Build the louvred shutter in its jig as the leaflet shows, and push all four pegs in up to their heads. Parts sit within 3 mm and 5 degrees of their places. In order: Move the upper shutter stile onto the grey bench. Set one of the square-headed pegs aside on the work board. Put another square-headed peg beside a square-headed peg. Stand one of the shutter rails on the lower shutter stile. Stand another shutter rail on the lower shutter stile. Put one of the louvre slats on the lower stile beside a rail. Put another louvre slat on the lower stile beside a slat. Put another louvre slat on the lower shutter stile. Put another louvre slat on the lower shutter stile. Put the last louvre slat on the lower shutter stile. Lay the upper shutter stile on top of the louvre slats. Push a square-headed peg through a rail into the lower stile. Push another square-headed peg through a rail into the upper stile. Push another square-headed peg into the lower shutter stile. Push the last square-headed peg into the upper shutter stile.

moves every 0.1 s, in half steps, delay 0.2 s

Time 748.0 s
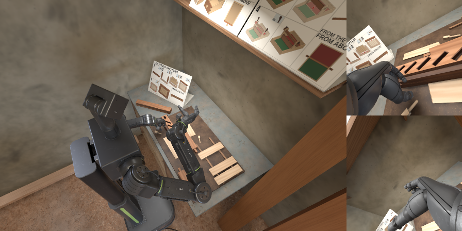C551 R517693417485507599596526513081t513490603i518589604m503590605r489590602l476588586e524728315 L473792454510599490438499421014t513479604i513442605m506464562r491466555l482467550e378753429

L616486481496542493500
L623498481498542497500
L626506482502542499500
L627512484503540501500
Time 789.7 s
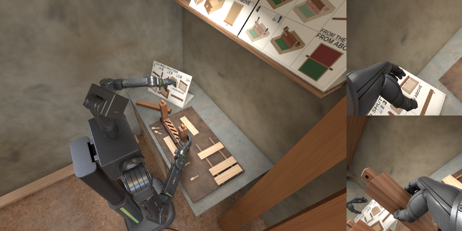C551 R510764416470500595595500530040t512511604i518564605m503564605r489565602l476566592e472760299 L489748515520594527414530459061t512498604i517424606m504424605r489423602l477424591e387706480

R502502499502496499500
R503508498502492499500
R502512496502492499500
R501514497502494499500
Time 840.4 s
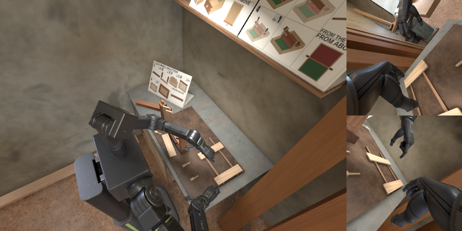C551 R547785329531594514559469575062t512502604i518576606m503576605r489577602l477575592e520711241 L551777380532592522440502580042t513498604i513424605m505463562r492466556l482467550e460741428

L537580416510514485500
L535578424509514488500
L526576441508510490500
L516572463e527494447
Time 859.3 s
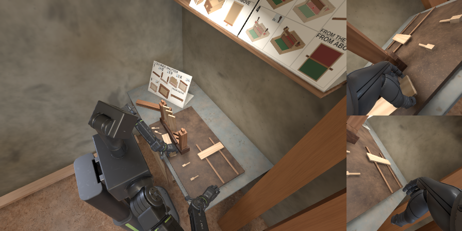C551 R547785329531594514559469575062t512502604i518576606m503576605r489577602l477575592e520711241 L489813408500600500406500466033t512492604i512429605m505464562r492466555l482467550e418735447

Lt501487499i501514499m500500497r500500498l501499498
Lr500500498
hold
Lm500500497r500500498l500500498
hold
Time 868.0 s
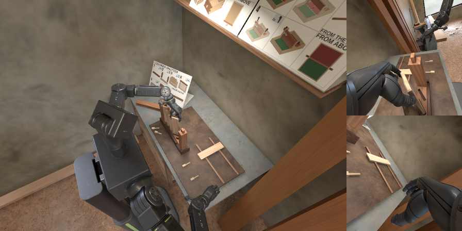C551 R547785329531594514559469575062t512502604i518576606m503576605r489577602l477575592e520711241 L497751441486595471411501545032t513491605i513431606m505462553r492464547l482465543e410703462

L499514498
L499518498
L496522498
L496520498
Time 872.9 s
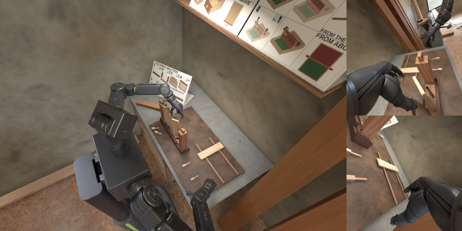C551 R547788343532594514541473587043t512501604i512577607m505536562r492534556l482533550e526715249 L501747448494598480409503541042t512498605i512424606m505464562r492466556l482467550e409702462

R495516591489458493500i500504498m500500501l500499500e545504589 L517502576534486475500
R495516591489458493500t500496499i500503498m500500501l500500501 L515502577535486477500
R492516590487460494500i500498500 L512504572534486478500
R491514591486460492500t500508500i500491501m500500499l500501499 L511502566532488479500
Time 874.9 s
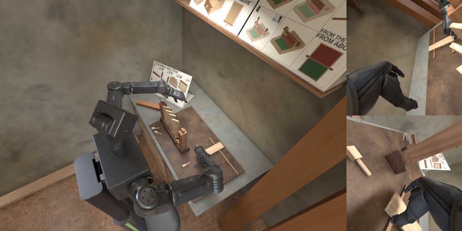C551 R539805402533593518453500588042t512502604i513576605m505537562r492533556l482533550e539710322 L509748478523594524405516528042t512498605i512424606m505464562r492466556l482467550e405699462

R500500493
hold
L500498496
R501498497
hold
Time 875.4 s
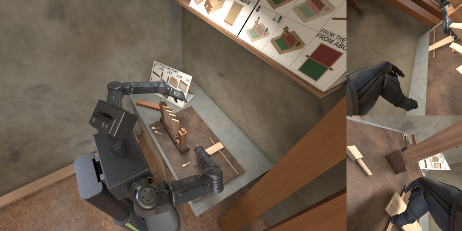C551 R540805401533593518453500588042t512502604i513576605m505537562r492533556l482533550e539710322 L509748478523594524405516528042t512498605i512424606m505464562r492466556l482467550e405699462

hold
R501512497500498500500
R501524497
R500532496
R498528497
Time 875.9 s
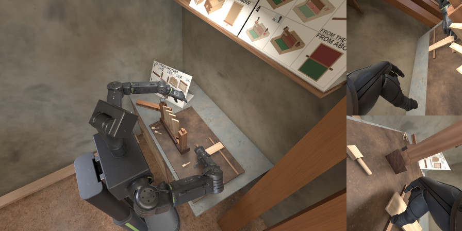C551 R540805401533593518453500588042t512502604i513576605m505537562r492533556l482533550e539711322 L509748478523594524405516528042t512498605i512424606m505464562r492466556l482467550e405699462

R498518497
hold
hold
hold
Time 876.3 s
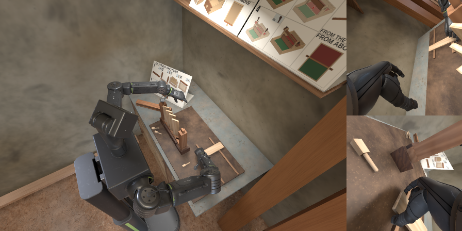C551 R540811401533593518452500588042t512502604i513576605m505537562r492533556l482533550e537715323 L509748478523594524405516528042t512498605i512424606m505464562r492466556l482467550e405699462

Rt500503500i500498500
Rt500505500i500495500
Rt500505500
Rt500504500i500495500
Rt500504500i500495500
Rt500504500i500495500
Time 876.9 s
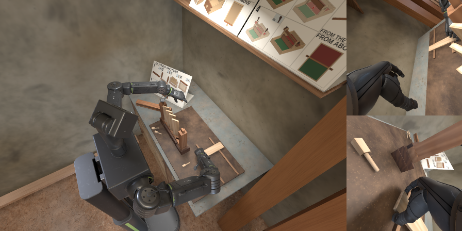C551 R540811401533593518452500588036t512506604i513572605m505537562r492533556l482533550e537715323 L509748478523594524405516528042t512498605i512424606m505464562r492466556l482467550e405699462

Rt500501500i500498500
Rt501506500i501494500m500500499r500500499
Rt501511499i501489499m500500497r500500497l501500498
Rt501512499i501488499
Rt501513499i501487499m500500497
R499498498m500500497r500500498l501500498
Rr500500498
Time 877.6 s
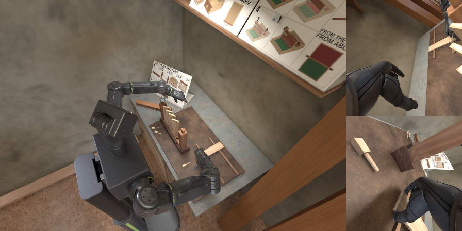C551 R540811401533593518452500588031t513509604i513569605m505537559r492533553l482533548e537715323 L509748478523594524405516528042t512498605i512424606m505464562r492466556l482467550e405699462

Rm500500497r500500498l500500498
hold
Rm500500498r500500498l500500498
hold
Rm500501498r500500498l500501498
R501494497
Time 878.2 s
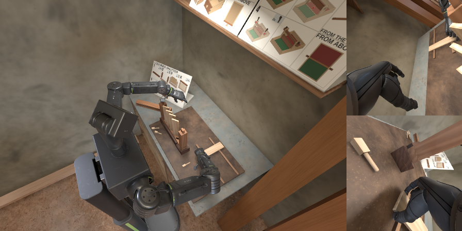C551 R540811401533593518452500588031t513509604i513569606m505537554r492533550l482533545e537715323 L509748478523594524405516528042t512498605i512424606m505464562r492466556l482467550e405699462

R501480497
R503460498r500501499l500501499
R505438501
R509420504
R518406508
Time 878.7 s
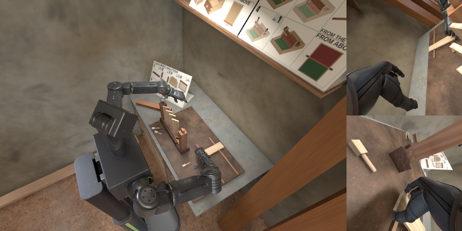C551 R540808401533593518453500588032t513509604i513569606m505538553r492533548l482534543e538713322 L509748478523594524405516528042t512498605i512424606m505464562r492466556l482467550e405699462

R531396514r500501499l500501500
R545392522498500501500
R558392531
R571396538
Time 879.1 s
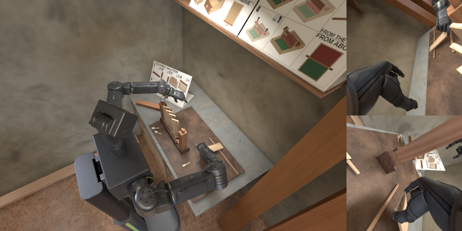C551 R544792403533593518453500588031t513509604i513569606m505538553r492534548l482535543e542698323 L509748478523594524405516528042t512498605i512424606m505464562r492466556l482467550e405699462

R578402542t500513499r499501500e474436547
R577400541498500501500e480458530
R566398533e485466518 Le503494501
R528400512498496501500e493450500
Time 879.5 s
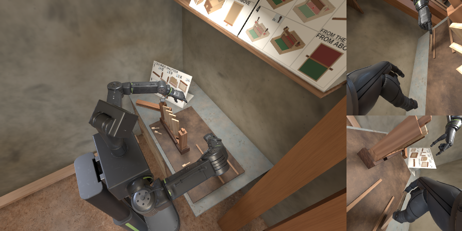C551 R556774410532593518452500588031t513509604i513568606m505538553r492535547l482535543e539680331 L509748478523594524405516528042t512498605i512424606m505464562r492466556l482467550e405699462

R483408491498492501500e501438478
R434436467498488504500e509440460
R401464454496484505500e509448456
R384482445496482505500e505454460
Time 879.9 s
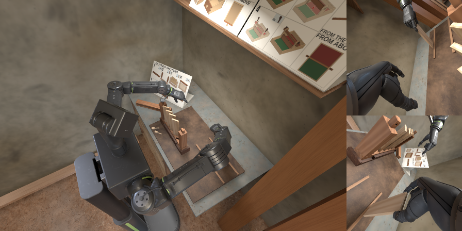C551 R562756414531593517450500587030t512510605i513568606m505538553r491536547l481535543e538671331 L509748478523594524405516528042t512498605i512424606m505464562r492466556l482467550e405698462

R379490443496480505500
R378492442496480505500
R378494442496482505500
R377494440496482505500
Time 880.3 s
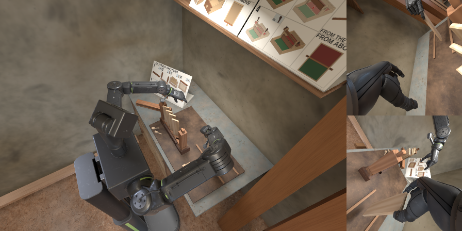C551 R544751405527594518442501581029t512511605i513567606m505538553r491536547l481535543e538661324 L509748478523594524405516528042t512498605i512424606m505464562r492466556l482467550e405698462

R377494440494482506500
R377494440494480506500t502513498i501486498
R376496443494480506500
R376494450495480507500
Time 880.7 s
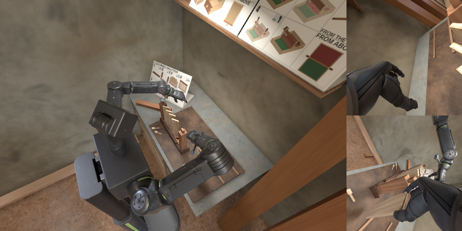C551 R522750396523595518433502574028t512512605i513567606m505538553r491536547l481535543e536653321 L509748478523594524405516528042t512498605i512424606m505464562r492466556l482467550e405698462

R379490467495478507500
R399486513495476507500
R423484563494476506500
R456482602494478506500e466522573
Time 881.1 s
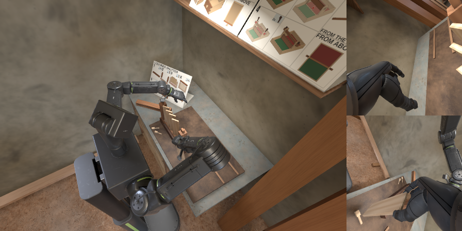C551 R500749388518597518425502566028t514511604i513567606m505538553r491536547l481535543e532648324 L509748478523594524405516528042t512498605i512424606m505464562r492466556l482467550e405698462

R478482617496480505500e480542565
R492482613498484504500e494556552
R498484600498486504500e498562548
R498486584499488503500e498562540
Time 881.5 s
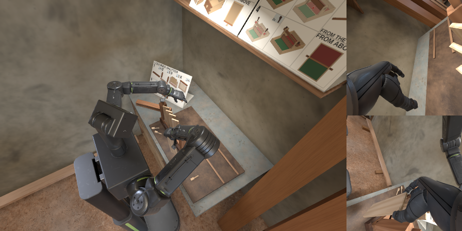C551 R490746403512598516416502554030t514510604i513567606m505538553r491536547l481535543e525650337 L509748478523594524405516528042t512498605i512424606m505464562r492466556l482467550e405698462

R497488571499490503500e497558534
R497490555501494502500t499515499e496548528
R500492539501496502500
R500496521
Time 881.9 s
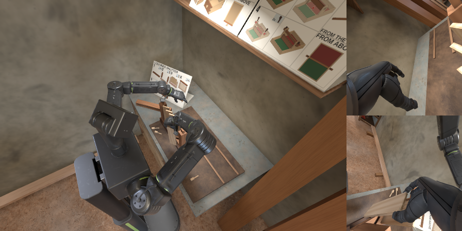C551 R489744420509598515412501547031t514509604i513568606m505538553r491536547l481535543e525661344 L509748478523594524405516528042t512498605i512424606m505464562r492466556l482467550e405698462

hold
R499498498
Rt502516498i501485498
hold
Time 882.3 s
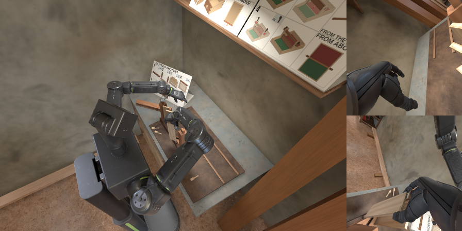C551 R490743426508599515411500545032t512509605i513568606m505538553r491536547l481535543e524665347 L509748478523594524405516528042t512498605i512424606m505464562r492466556l482467550e405698462

R501498497
R508500502
R520504507499500503500e510530501
R531508510e516544500
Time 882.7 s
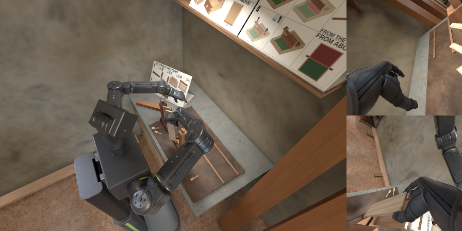C551 R490743426508598515411500545031t513509605i513568606m505538553r491536547l481535543e524665347 L509748478523594524405516528042t512498605i512424606m505464562r492466556l482467550e405698462

R539510512498502504500e518554499
R539510512497502502500e513552499
R538510513497502502500e508552502
R532508511e505546504
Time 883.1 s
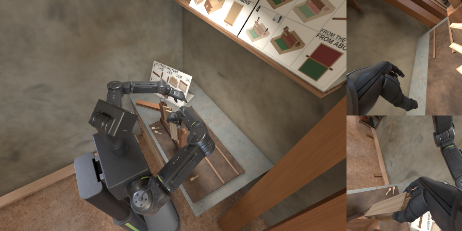C551 R494744428506599514411499545031t513509605i513568606m505538553r491536547l481535543e527671347 L509748478523594524405516528042t512498605i512424606m505464562r492466556l482467550e405698462

R527506507498502501500
R517502502
hold
hold
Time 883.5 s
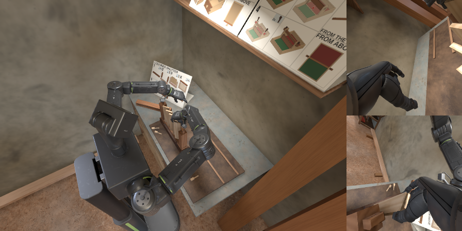C551 R501746430505599512411499546031t513509605i513568606m505538553r491536547l481535543e528679347 L509748478523594524405516528042t512498605i512424606m505464562r492466556l482467550e405698462

hold
R498500497500498500500
R499502498e499520505
R499502498499498503500e500528504
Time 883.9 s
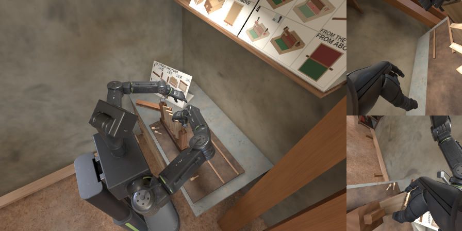C551 R502747430505599512411499546031t513509605i513568606m505538553r491536547l481535543e528679347 L509748478523594524405516528042t512498605i512424606m505464562r492466556l482467550e405698462

R501502497499498503500e502526499
R500504496e499518503
R500506496e500518500
R498510497e499522503
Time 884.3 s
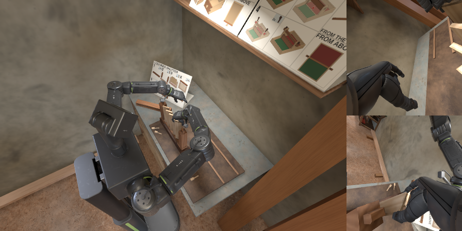C551 R502747431504599511411498545031t513509605i513568606m505538553r491536547l481535543e528682347 L509748478523594524405516528042t512498605i512424606m505464562r492466556l482467550e405698462

R498512497e498522501
R498518497e498528504
R498522497e498532504
R498520497e497528502
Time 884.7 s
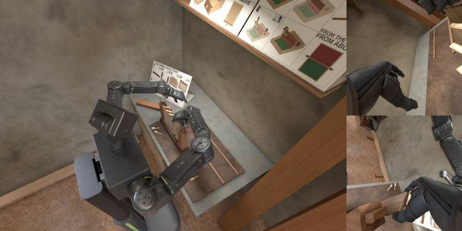C551 R502749431504599511411498545031t513509605i513568606m505538553r491536547l481535543e529685346 L509748478523594524405516528042t512498605i512424606m505464562r492466556l482467550e405698462

R498516497e497524502
R498508497e497518502
R499502498e497516502
Re497512502
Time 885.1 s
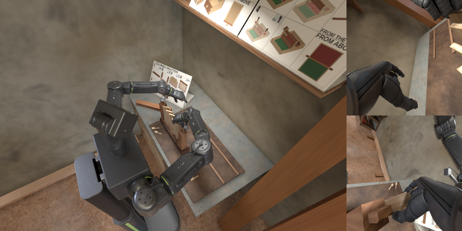C551 R502753431504599511411498545031t513509605i513568606m505538553r491536547l481535543e529690346 L509748478523594524405516528042t512498605i512424606m505464562r492466556l482467550e405698462

hold
hold
hold
Rt500512499i500489499
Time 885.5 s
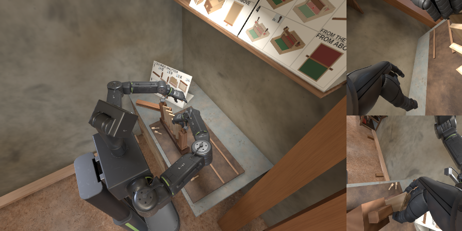C551 R502753431504599511411498545032t513509605i513568606m505538553r491536547l481535543e529692346 L509748478523594524405516528042t512498605i512424606m505464562r492466556l482467550e405698462

Rt500504500i500496500
Rt500499500i500501500
Rt500499500
Rt500498500i500502500
Rt500498500i500502500
R500498496t500495500i500506500m500500501r500500501l500499501
Ri500506500m500499505r500499504l500500502
Rm500498506r500499503l500499503
Rt500499500m500499506r500499505l501498505
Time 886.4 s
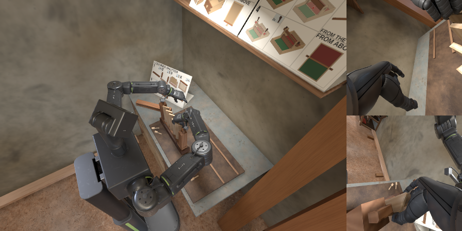C551 R502753431504599511411498545038t512505605i513572606m505538553r491536547l481535543e529692346 L509748478523594524405516528042t512498605i512424606m505464562r492466556l482467550e405698462

Rm500500505
Rr500499504l500500502
Rr500500502l500500501
Rl500500501
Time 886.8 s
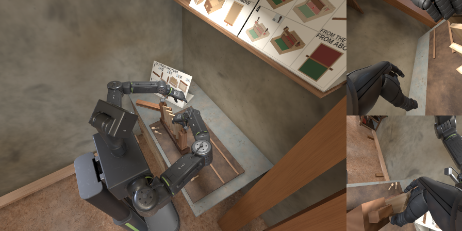C551 R502753431504599512411498545042t512501605i513576606m505536560r491534553l482533548e529692346 L509748478523594524405516528042t512498605i512424606m505464562r492466556l482467550e405698462

Rr500500501
hold
Rl501500501
Lt500501500i501498500m500500504
Lt500505500i502493500m499497518r500503509l500501503
Lt500509499i504490499m498480535r498491534l500499522
Lt500510499i504490499m498453537r497463545l497480539
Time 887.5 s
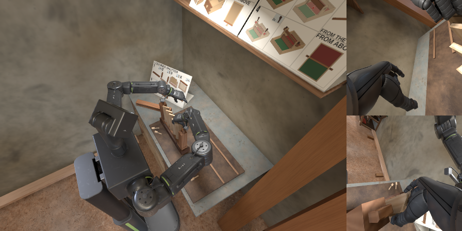C551 R502753431504599512411498545042t512502605i513576606m505536562r491534556l482533550e529692346 L509748478523594524405516528043t512499605i513423606m505464565r492466556l482468550e405698462

Lt500508499m499456523r497448534l493450533
Lm500471507r499458512l494448513
Li501499500m500485500r501477500l497469497
Lr501489498l500488495
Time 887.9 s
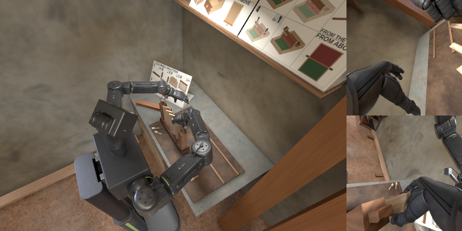C551 R502753431504599512411498545042t512502605i513576606m505536562r491534556l482533550e529692346 L509748478523594524405516528081t512510603i517411604m503421606r489427604l478434593e405698462

Ll500495497
Lt500498501m500499500r500499500
R499482494 L490504506498494501500t500490501i500506501m500506500r500507500l500503502
R499454491e508494490 L477512520497484499500t500491501i500511501m500512500r500512500l500505503
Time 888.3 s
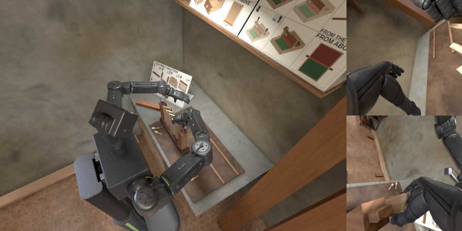C551 R502753431504599512411498545042t512502605i513576606m505536562r491534556l482533550e529692346 L509748478523594524405516528081t512511603i518411604m503410605r490411602l477414587e405698462

R509448467501504497500e530500464 L461522537495474499500t500489501m500511500r500510500
R522464431502510496500e555508428 L450530550492466498500m500504500l500503502
R534492399504516495500e569504400 L444536558492462498500t500500499l500503501
R540512382504518495500e567496385 L441536562492460498500t500502500i500504501m500502500l500503501
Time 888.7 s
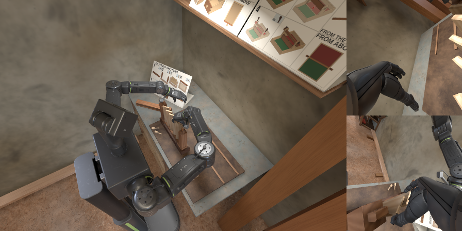C551 R503747428505599512411499546042t512502605i513577606m505536562r491534556l482533550e531690343 L504751483521595524403517518065t512499606i518421605m503422606r490422602l477419589e403697462

R541524376504518495500e556494382 L439536566492458498500t500502499i500502500
R540530377504518495500 L436540565490456499500t500499500m500500499
R538534378502518496500 L435540568490456499500t500494500i500502500m500500499
R541538379501518495500 L435542568490456499500t500501500i500499500m500501500
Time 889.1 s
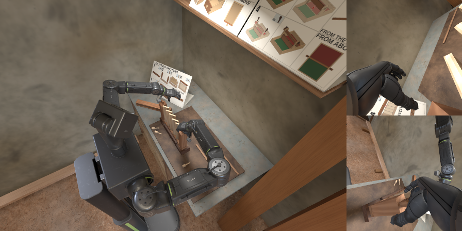C551 R510749408510598514417500556042t512502605i513577606m505536562r491534556l482533550e543690323 L494758495516596523402519492063t512499605i518424606m503423605r490423602l477425592e398695461

R543542380501518495500 L435540568491456501500t500501500i500501500
R547546382501520495500 L437540567491456501500t500497500i500503500m500502500
R549550386502520496500 L436540565490456499500t500503499i500499500m500501500
R551552389504520495500 L437542562492458498500t500498500i500501500m500501500
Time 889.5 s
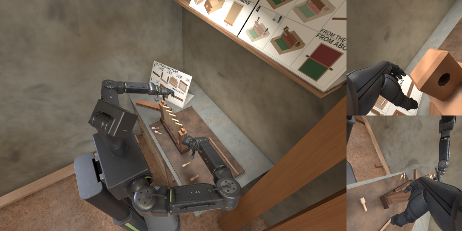C551 R518756387515598515424502565042t512502605i513577606m505536562r491534556l482533550e548689301 L482766508511597520408518464062t512499605i518425605m503424605r490423602l477425592e397694460

R552554391503518494500e485512395 L435544559492456498500t500501499i500498499m500499500
R553556393503518494500 L432550551491456501500i500499500m500499500
R554556394501518495500 L430552543491456501500
R552556395501520495500 L430556534491456501500
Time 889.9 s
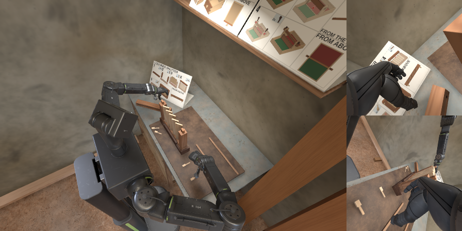C551 R527765367520597516433502574042t512502605i513577606m505536562r491534556l482533550e547691280 L471774519507598516422516440060t512497605i518425605m503424605r490423602l477425592e397696460

R552556395503520494500 L427560526492456498500
R552556395503518494500e461512421 L426564520492456498500
R551552401503516494500e462506432 L427568515492458498500
R546548408504516495500e466506446 L431570513491460501500
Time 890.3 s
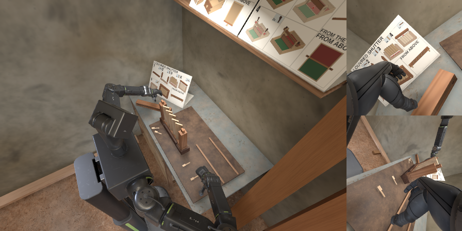C551 R537775349525596515442503582042t512502605i513577606m505536562r491534556l482533550e541695262 L458785526504599511441511420061t512498604i518424606m503424605r490423602l477425592e398701459

R539540424502514496500 L445572509493468500500
R532532440502512496500 L464570505496478500500
R521520460 L482552501
R510510478
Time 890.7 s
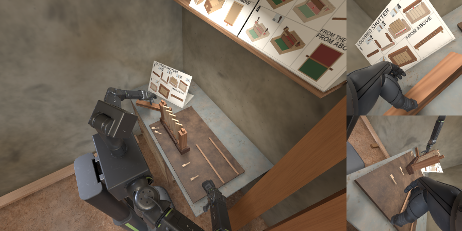C551 R545784333529594515450502587042t512502605i513577606m505536562r491534556l482533550e534696251 L447797528503600506460507408061t512498604i518424606m503424605r490423602l477425592e399708458

R502502492499502498500 L497508499
hold
hold
R499498498
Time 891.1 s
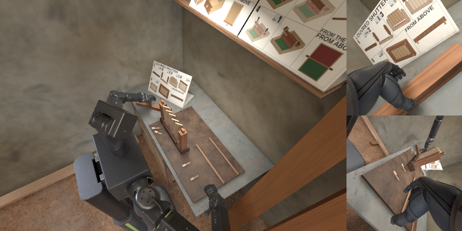C551 R547786330531594514452503588042t512502605i513577606m505536562r491534556l482533550e532697248 L445803528503600506463507407061t512498604i518424606m503424605r490423602l477425592e401713457

hold
hold
L501512497500498500500
L503526498
L503538498
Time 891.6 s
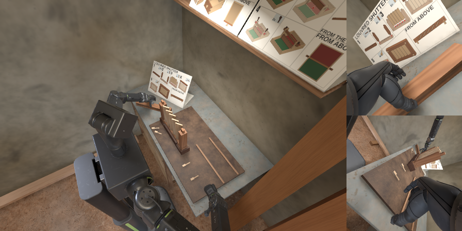C551 R547785330531594514452503588042t512502605i513577606m505536562r491534556l482533550e532696248 L445803528503600506463507407061t512498604i518424606m503424605r490423602l477425592e401713457

L502542499
L499540498
L499532498
L499520498
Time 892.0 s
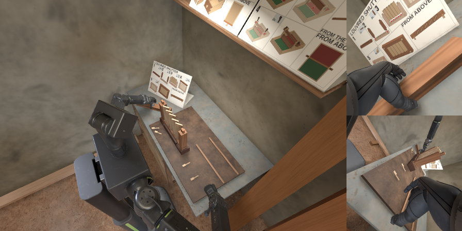C551 R547785330531594514452503588042t512502605i513577606m505536562r491534556l482533550e532696248 L446810528503600506464506407061t512498604i518424606m503424605r490423602l477425592e405719456

hold
hold
hold
Lt500496500i500502500m500503500r500502500l500502500
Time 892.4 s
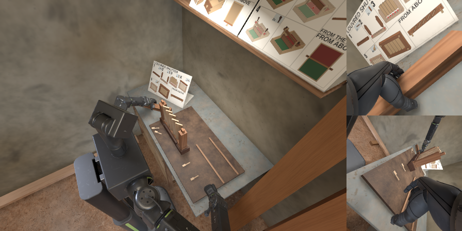C551 R547785330531594514452503588042t512502605i513577606m505536562r491534556l482533550e532696248 L446814528503600506464507407061t512498604i518424606m503424605r490423602l477425592e409722455

Lt500493500i500504500m500505500r500504500l500505500
Li500504500m500505500r500504500l500504500
Lt500494500i500504500m500505500r500505500l499499499
Lt500495500i500504500m500505500r500505500l499494498
Lt500495500i500504500m500505500r500505500
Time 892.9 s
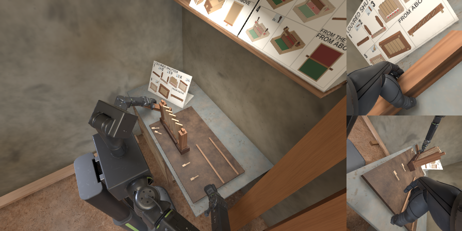C551 R547785330531594514452503588042t512502605i513577606m505536562r491534556l482533550e532696248 L446813529503600506464507407052t513492604i518427606m503428605r490426602l478430593e409722455

Lt500496500i500505500m500505500r500505500
Lt500501500i500505500m500500501r500505500
Lt500499500i500501500m500501500r499500500
Lt501483498i500507499m500504499r500502500l499498499
